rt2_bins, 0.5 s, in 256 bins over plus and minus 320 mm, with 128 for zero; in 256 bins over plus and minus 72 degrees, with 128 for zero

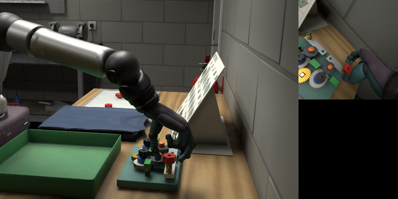R 695 -296 84, -1 -1 -100, 98 19 -1, 39, tips 15 20 124, 23 74 126, 7 74 125, -10 40 66, -22 39 60. Base. Camera 733 -1094 412, -11 97 -24, 99 11 2

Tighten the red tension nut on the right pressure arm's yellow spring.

0 128 128 128 129 128 136 152 128 128 128 128 128 128 128 128 128 128 128 128 128 128 128 128 128 128
